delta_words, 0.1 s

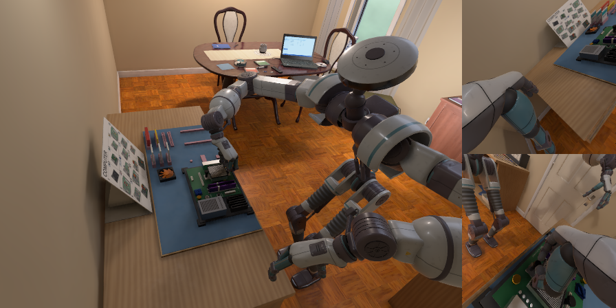R 56 863 953, 0 100 0, 62 0 -79, 3, tips 23 40 133, 27 72 135, 9 55 85. L 254 713 364, 1 100 0, 100 -1 -1, 119, tips 22 14 152, 30 -130 154, 6 -130 154. Base. Camera 949, 5 63 78, 100 -9 0

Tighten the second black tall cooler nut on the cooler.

R right 1 down 2 tipaway 0 close 3t501508497i501494497 L right 0 tipaway 0 B500500500
